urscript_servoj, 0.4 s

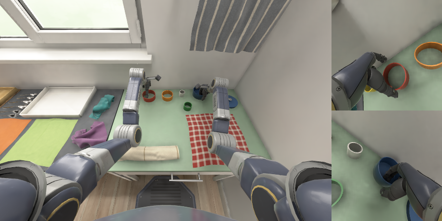R joints 7 45 3 57 4 -66 -10, 681 -265 835, 0 0 -100, 100 0 0, 32, tips 15 23 124, 23 70 126, 6 70 125, -10 40 66, -22 39 60. L joints -13 53 12 52 -12 -68 4, 703 127 875, 0 0 -100, -100 0 0, 96, tips 15 12 123, 24 -106 124, 7 -107 125, -10 -40 66, -21 -39 60. Torso joints 566. Base. Head 0 53. Camera 110 0 1419, 60 0 -80, 0 -100 0
servoj([0.1156, 0.7915, 0.0533, 0.9939, 0.0671, -1.1435, -0.1740]) # right
rq_move(170) # right
set_thumb([0.015, 0.023, 0.124]) # right
set_index([0.023, 0.070, 0.126]) # right
set_middle([0.006, 0.070, 0.125]) # right
set_ring([-0.010, 0.040, 0.066]) # right
set_little([-0.022, 0.039, 0.060]) # right
servoj([-0.2215, 0.9231, 0.2012, 0.9161, -0.2008, -1.1818, 0.0613]) # left
rq_move(0) # left
set_thumb([0.015, 0.012, 0.123]) # left
set_index([0.024, -0.106, 0.124]) # left
set_middle([0.007, -0.107, 0.125]) # left
set_ring([-0.010, -0.040, 0.066]) # left
set_little([-0.021, -0.039, 0.060]) # left
set_torso([0.566])
set_base([0.000, 0.000, 0.0000])
set_head([0.0021, 0.9187])

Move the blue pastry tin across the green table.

rq_move(196) # right
set_thumb([0.015, 0.028, 0.124]) # right
set_index([0.023, 0.064, 0.126]) # right
set_middle([0.007, 0.065, 0.125]) # right
set_little([-0.021, 0.039, 0.059]) # right
servoj([-0.2222, 0.9221, 0.2009, 0.9160, -0.2016, -1.1783, 0.0629]) # left
set_index([0.024, -0.107, 0.124]) # left
set_middle([0.006, -0.107, 0.125]) # left
set_base([0.000, 0.000, -0.0001])
